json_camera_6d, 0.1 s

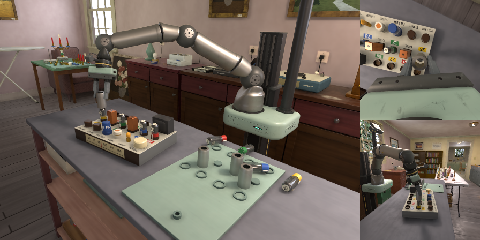R -342 -104 1013, -11 99 8, -96 -12 25, 38. Base. Camera 460, 2 -93 -37
{"arm": {"position": [-0.342, -0.104, 1.013], "rotation": [-0.256, 0.054, -0.965, -0.961, -0.123, 0.248], "gripper": 0.038}, "base": [0.000, 0.000, 0.000]}

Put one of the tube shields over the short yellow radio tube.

{"arm": {"position": [-0.342, -0.081, 1.021], "rotation": [-0.255, 0.054, -0.965, -0.961, -0.122, 0.247], "gripper": 0.028}, "base": [0.000, 0.000, 0.000]}
